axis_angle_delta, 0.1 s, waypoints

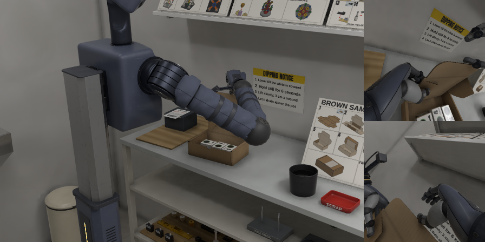R 580 22 275, 44 61 -67, 38 54 75, 38, tips 14 24 124, 21 76 126, 4 76 125, -12 76 122, -28 79 109. L 536 79 146, 10 -86 -49, -96 -21 17, 2, tips 15 -36 123, 23 -52 125, 5 -54 123, -12 -55 120, -27 -53 109. Base. Camera -806 -1396 878, 58 73 -36, 77 -63 -4

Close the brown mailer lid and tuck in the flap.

right position: -1.2 -0.3 -0.8; rotation: 0.10 0.52 -0.85 1.1; gripper: 4.8; thumb: 0.2 -1.1 0.1; index: 0.0 0.0 0.0; middle: 0.0 0.0 0.0; ring: 0.0 -0.1 0.0; little: 0.0 0.0 0.0
left position: 0.0 0.1 0.0; rotation: -0.06 0.89 0.45 0.1; gripper: 0.0; thumb: 0.1 -2.7 -1.2; index: -0.4 1.7 -0.8; middle: 0.0 0.8 -0.4; ring: 0.1 0.1 0.0; little: 0.1 0.1 0.0
base: 0.0 0.0 -0.1
